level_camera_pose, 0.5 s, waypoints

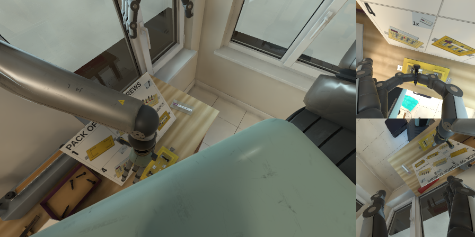R -41 176 364, -1 100 1, -90 0 -44, 126, tips 0 -75 145, 23 74 147, 0 74 147, -23 74 147. L -141 590 134, -20 98 -6, 43 14 89, 1, tips 0 11 129, 23 -91 138, 0 -8 131, -23 -91 138. Camera 709, 0 87 49, 100 0 0
R490544341499600501410500456126t500500500i500500500m500500500r500500500 L465648284480598494543514589001t500500500i500500500m500500500r500500500

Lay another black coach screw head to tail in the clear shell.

L480666286482598504556507582001t500499499m500502498r500499499
